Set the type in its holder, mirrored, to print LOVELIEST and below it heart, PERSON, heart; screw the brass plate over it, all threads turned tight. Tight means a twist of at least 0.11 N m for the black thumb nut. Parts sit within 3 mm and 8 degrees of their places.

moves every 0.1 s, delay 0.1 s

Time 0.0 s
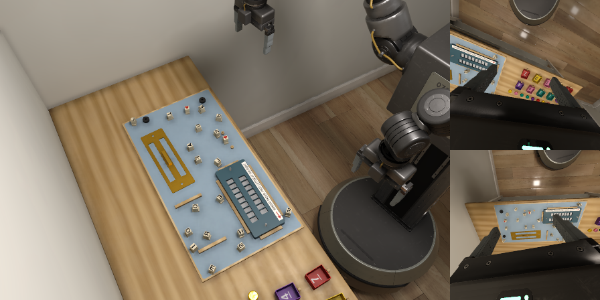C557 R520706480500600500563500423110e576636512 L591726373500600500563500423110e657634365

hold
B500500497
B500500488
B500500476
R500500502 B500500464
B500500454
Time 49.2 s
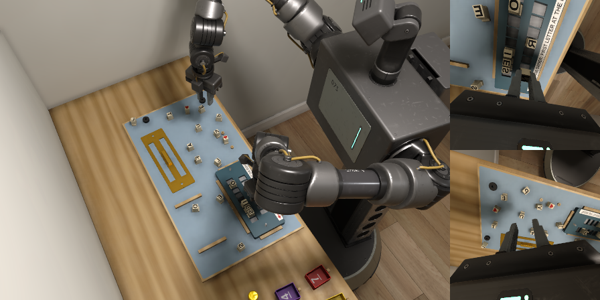C557 R483768477500600500582500443031e498665527 L527791395500600500588500548016e528679350

L500500500
L500503500
L500508500
L500512500
L500514499
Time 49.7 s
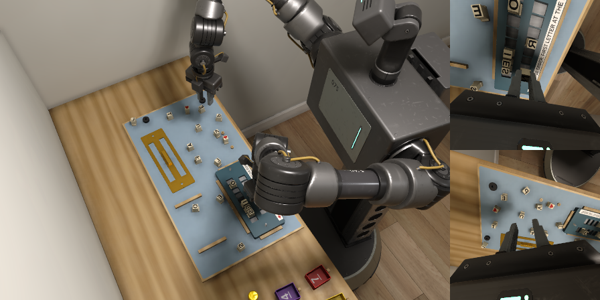C557 R483768477500600500582500443031e498665527 L527793395500600500588500548016e528681350

L500512500
L500510500
L500508500
L500506500
L500504500
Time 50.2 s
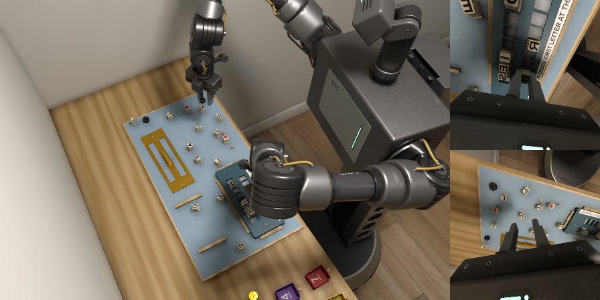C557 R483768477500600500582500443031e498665527 L527799395500600500588500548016e526687351

hold
hold
L501500500500500500515
hold
L500500500
hold
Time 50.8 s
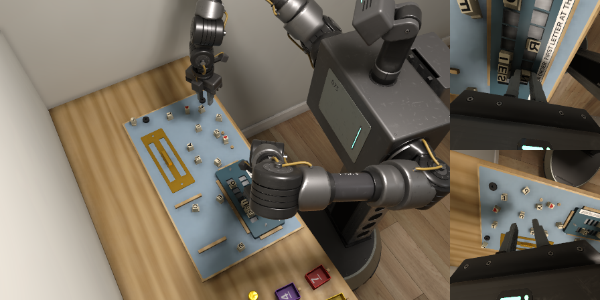C557 R483768477500600500582500443031e498665527 L527800395500600500588500548020e526687351

L500499500
L500494500
L500488500
L500485499e505484500
L499484497
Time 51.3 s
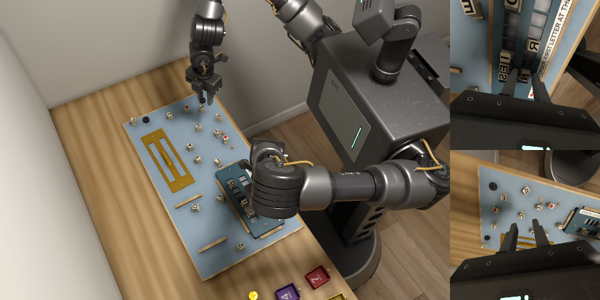C557 R483768477500600500582500443031e498665527 L527798395500600500588500548031e526685350

L496486490500499500500
L491489481500497500500
L486495470500495500500
L482499461500494500500
L480502457500494500500
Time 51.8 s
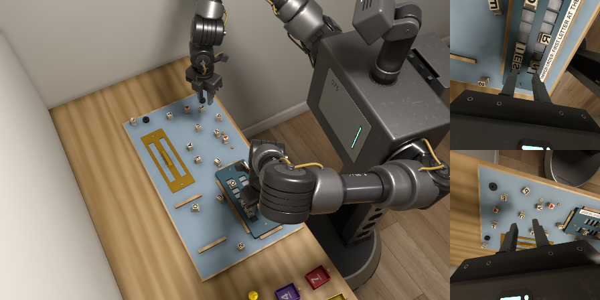C557 R483768477500600500582500443031e498665527 L523791388500600500586500551031e530679343

L479503456500494500500e513511460
L481504459500494500500e512514464
L484506465500495500500e510511473
L488508475500496501500e506513482
L493509485e503517486
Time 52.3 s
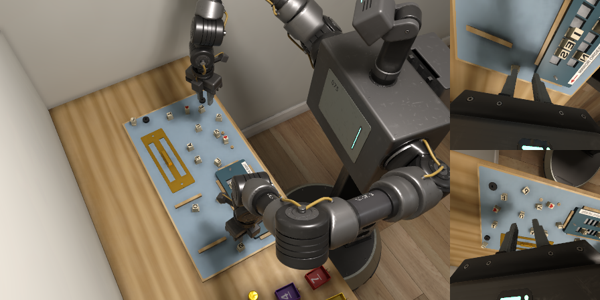C557 R483768476500600500582500443031e498665527 L512793366500600501580499560031e536684324

L497505494499499500500e500512494
hold
L500500500
hold
L500501500
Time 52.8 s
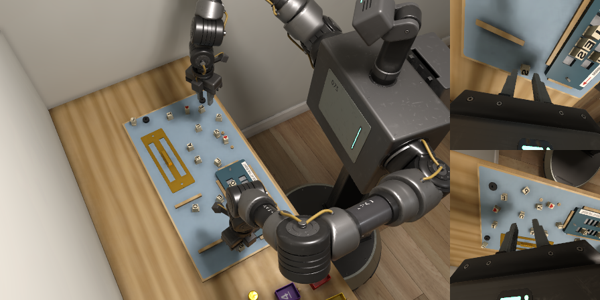C557 R483768477500600500582500443031e498665527 L510795362500600500578500562031e537689320

L500505501
L500510501
L500513501
L501513500
L500509500
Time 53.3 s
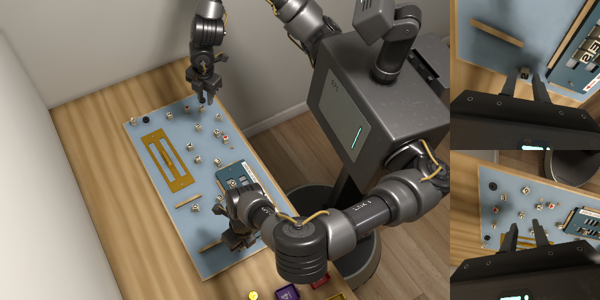C557 R483768477500600500582500443031e498665527 L510799362500600500578500562031e536692321

L500506500
hold
hold
hold
L500499500500500500469
hold
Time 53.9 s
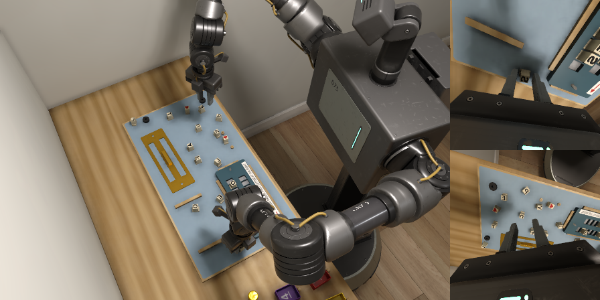C557 R483768477500600500582500443031e498665527 L510802362500600500578500562031e535694321

L500500500
hold
hold
hold
L500496500
L500487500
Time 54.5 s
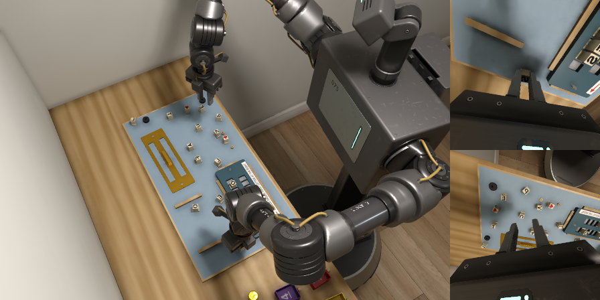C557 R483768477500600500582500443031e498665527 L510802362500600500578500562016e535694321

L501479500
L501475501500499500500
L501477503500494500500
L502485507500486500500
L504493512500476500500e498496505
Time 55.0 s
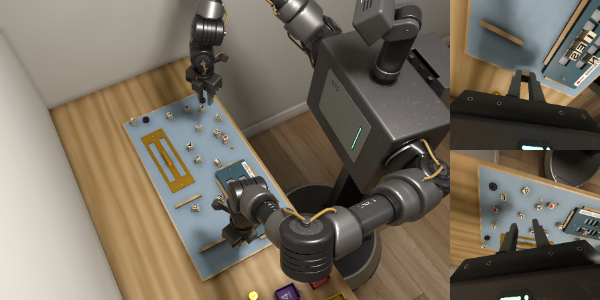C557 R483768477500600500582500443031e498665527 L511791363500600500576500565016e538687320

L505496517501466500500e496499507
L505497520500459500500
L506498522500455500500
L507498523500453500500
L507499523500452500500
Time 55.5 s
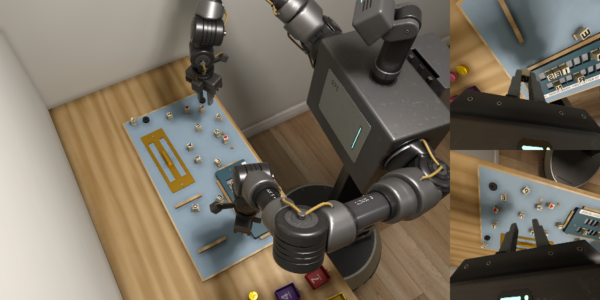C557 R483768477500600500582500443031e498665527 L514789373499600500513500599016e535687324

L506499523501452500500e491505516
L506499523501453500500e492503516
L507500523500453499500e491505516
L507500523500453499500e491507516
L506500523500452500500e491507517
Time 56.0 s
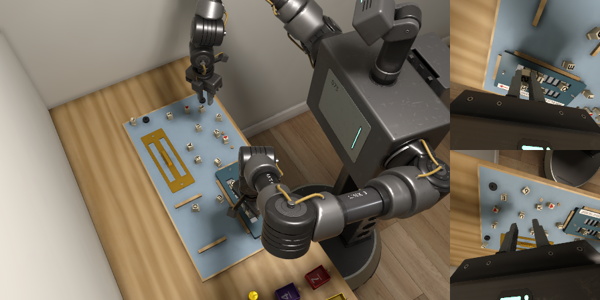C557 R483768477500600500582500443031e498665527 L517788385500600500432500573016e531690332

L506501523500452500500e492506516
L507502522500453500500e492507518
L507502523500453500500e492508518
L506502521500456500500e493508517
L506503519501460500500e495507516
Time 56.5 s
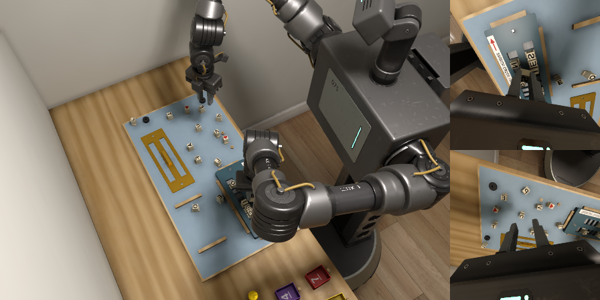C557 R483768477500600500582500443031e498665527 L521789398500600500400500494016e526694342

L504503515501468500500e496507512
L503504510500479500500
L501504505500489500500
hold
L500500500500499500500
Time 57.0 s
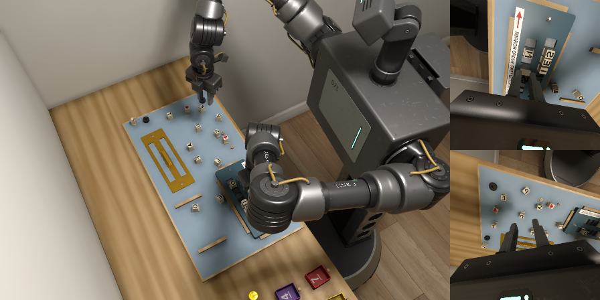C557 R483768477500600500582500443031e498665527 L522791404500600500412500453016e524697348

hold
hold
L501505500
L501511500
L500514500
L500514500
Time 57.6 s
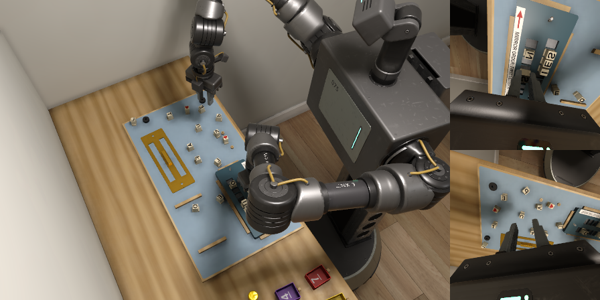C557 R483768477500600500582500443031e498665527 L523793404500600500412500453016e524699348

L500511500500499500500
L500508500
L500507500500500500500
L500505500
hold
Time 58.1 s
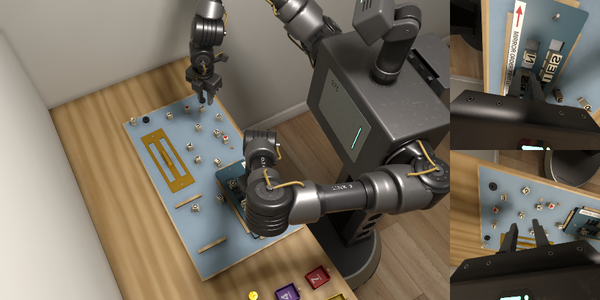C557 R483768477500600500582500443031e498665527 L523799404500600500412500452016e523704349

L500501499
hold
hold
L500500500
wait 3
L500500500500500500515
hold
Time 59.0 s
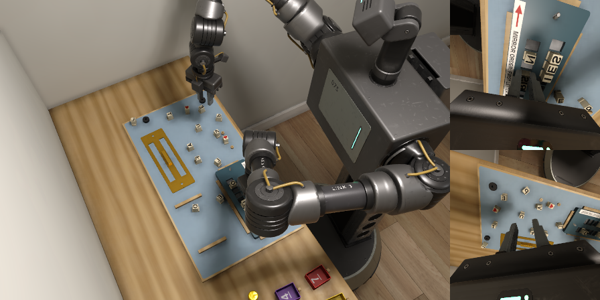C557 R483768477500600500582500443031e498665527 L522799404500600500412500452016e523704349

hold
hold
L500498500
L501493500
L501488499
